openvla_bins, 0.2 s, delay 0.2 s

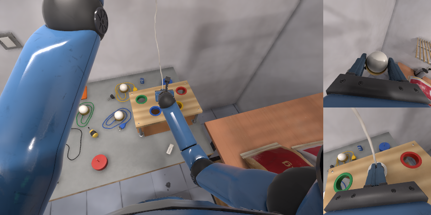R 7 -92 916, -8 -31 95, 100 -8 5, 3. L 36 -525 287, 66 -37 65, 72 57 -40, 61. Base. Head -8 55. Camera 1733, 0 -57 -82

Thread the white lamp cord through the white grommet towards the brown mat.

128 131 133 128 128 128 118 129 130 133 127 127 128 139 128 128 128 128 128
